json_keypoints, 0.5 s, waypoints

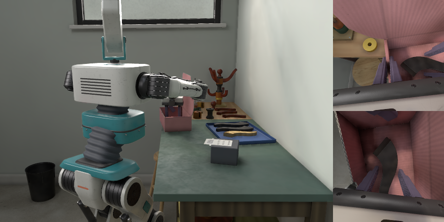R 562 -42 808, 13 5 -99, 34 -94 0, 62. L 685 24 856, 32 -44 -84, -81 -59 0, 9. Base. Camera -980 -845 1270, 85 47 -22, 48 -88 -1
{"right": {"points": [546.8, -47.9, 927.3, 548.1, -3.8, 808.4, 576.0, -80.9, 808.4]}, "left": {"points": [646.3, 76.7, 956.6, 673.0, 14.9, 856.2, 696.7, 32.3, 856.1]}, "base": [0.0, 0.0, 0.000]}

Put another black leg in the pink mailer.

{"right": {"points": [513.9, -46.9, 1099.0, 557.3, -6.2, 987.0, 572.5, -86.5, 993.7]}, "left": {"points": [646.5, 76.5, 955.8, 673.9, 15.4, 855.3, 695.9, 31.4, 855.2]}}
